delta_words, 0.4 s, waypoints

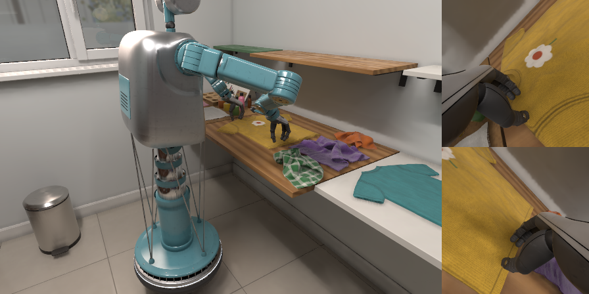R 265 517 1226, 0 100 0, 87 0 50, 36, tips 15 22 124, 21 72 125, 4 72 125. L 81 517 1555, 0 100 0, -87 0 -50, 35, tips 15 -22 124, 21 -72 125, 4 -72 125. Base. Camera 1328, -1 41 91, 100 2 0

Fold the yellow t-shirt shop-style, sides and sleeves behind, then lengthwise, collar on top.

R down 13 tipaway 0 open 1t500500500i500500500m500500500 L down 13 tipaway 0 open 1t500500500i500500500m500501500
